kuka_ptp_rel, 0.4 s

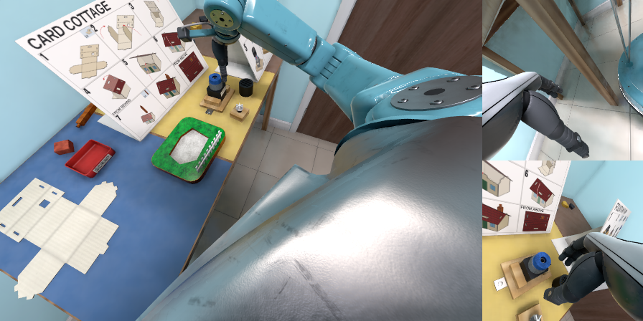R joints 62 50 -35 118 35 -112 70, 540 -333 917, 0 1 -100, 80 -60 0, 59, tips 15 10 124, 22 84 126, 4 84 125. L joints -38 56 -35 95 -96 -25 133, 108 347 507, 0 0 -100, -94 34 0, 96, tips 15 12 123, 21 -106 124, 4 -106 125. Torso joints 203. Base. Camera 160 -44 1236, 34 -32 -89, -69 -72 0

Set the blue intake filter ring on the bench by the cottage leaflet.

R: PTP_REL {A1 5.33, A2 -0.30, A3 -6.65, A4 -8.32, A5 1.23, A6 8.16, A7 -3.75}
R: GRIP(59.0)
L: PTP_REL {A1 0.06, A2 0.01, A3 -0.05, A4 -0.07, A5 -0.10, A6 0.01, A7 0.15}
